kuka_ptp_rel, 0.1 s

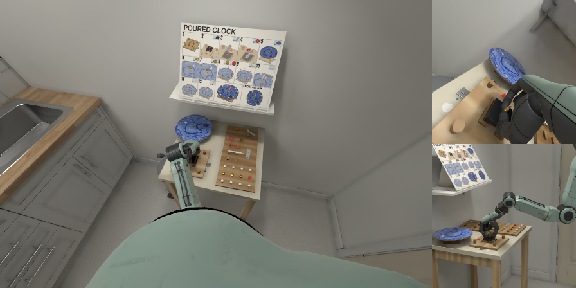R joints -2 9 105 -22 -82 26, 620 -42 40, -3 -8 -100, 88 -47 1, 0, tips 22 43 128, 27 64 130, 8 54 75, -13 51 67. Torso joints 710. Base. Head -17 53. Camera 102 -22 822, 58 -18 -80, -30 -96 0

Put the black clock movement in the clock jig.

PTP_REL {A1 -0.12, A2 0.13, A3 -0.32, A4 -0.07, A5 0.10, A6 0.16}
GRIP(0.2)
